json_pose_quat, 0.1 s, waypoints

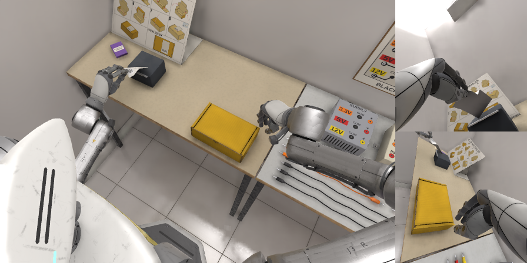R 610 -141 971, 4 3 -100, 58 81 4, 12, tips 16 37 134, 24 64 136, 6 65 135, -11 65 131. L 547 424 952, 95 7 -31, -31 -2 -95, 0, tips 18 -46 134, 26 -58 135, 7 -54 135, -11 -44 65. Base. Camera 122 -209 1751, 40 28 -88, 55 -84 -2
{"right": {"position": [0.610, -0.141, 0.971], "rotation": [0.015, 0.305, 0.952, 0.018], "gripper": 0.012, "thumb": [0.016, 0.037, 0.134], "index": [0.024, 0.064, 0.136], "middle": [0.006, 0.065, 0.135], "ring": [-0.011, 0.065, 0.131]}, "left": {"position": [0.547, 0.424, 0.952], "rotation": [0.430, -0.592, 0.552, -0.400], "gripper": 0.000, "thumb": [0.018, -0.046, 0.134], "index": [0.026, -0.058, 0.135], "middle": [0.007, -0.054, 0.135], "ring": [-0.011, -0.044, 0.065]}, "base": [0.000, 0.000, 0.000]}

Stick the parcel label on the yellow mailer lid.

{"right": {"position": [0.610, -0.142, 0.971], "rotation": [0.014, 0.306, 0.952, 0.019], "thumb": [0.017, 0.036, 0.135], "middle": [0.006, 0.065, 0.136]}, "left": {"position": [0.546, 0.424, 0.951], "rotation": [0.431, -0.591, 0.551, -0.401], "thumb": [0.018, -0.057, 0.130], "index": [0.024, -0.051, 0.132], "middle": [0.006, -0.050, 0.133], "ring": [-0.011, -0.045, 0.061]}, "base": [0.000, -0.001, 0.000]}
